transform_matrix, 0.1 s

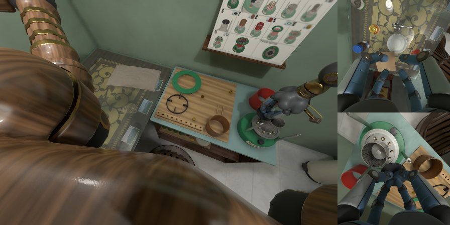R 533 -381 1003, 0 1 -100, 10 99 1, 10, tips 0 -15 179, 16 0 179, 0 15 179, -14 0 179. L -7 733 1211, 0 0 -100, 88 -47 0, 50, tips 0 35 179, 35 0 178, 0 -35 178, -34 0 178. Base. Camera 91 23 1557, 39 16 -91, 37 -93 0
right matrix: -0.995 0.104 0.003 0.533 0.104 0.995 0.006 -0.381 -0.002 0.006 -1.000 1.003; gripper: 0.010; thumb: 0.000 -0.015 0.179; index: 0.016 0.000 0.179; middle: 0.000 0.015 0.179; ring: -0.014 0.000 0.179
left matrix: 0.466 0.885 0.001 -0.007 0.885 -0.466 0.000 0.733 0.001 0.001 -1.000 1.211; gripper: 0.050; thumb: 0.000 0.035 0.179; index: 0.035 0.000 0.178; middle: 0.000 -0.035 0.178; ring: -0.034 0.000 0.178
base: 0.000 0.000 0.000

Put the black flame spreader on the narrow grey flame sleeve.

right matrix: -0.994 0.105 -0.003 0.528 0.105 0.994 0.001 -0.428 0.003 0.000 -1.000 1.016; gripper: 0.000; thumb: 0.000 -0.006 0.174; index: 0.005 0.000 0.173; middle: -0.001 0.002 0.172; ring: -0.001 0.000 0.172
left matrix: 0.466 0.885 0.001 -0.007 0.885 -0.466 0.000 0.732 0.000 0.001 -1.000 1.211; gripper: 0.051; index: 0.035 0.000 0.179; middle: 0.000 -0.035 0.179; ring: -0.035 0.000 0.179
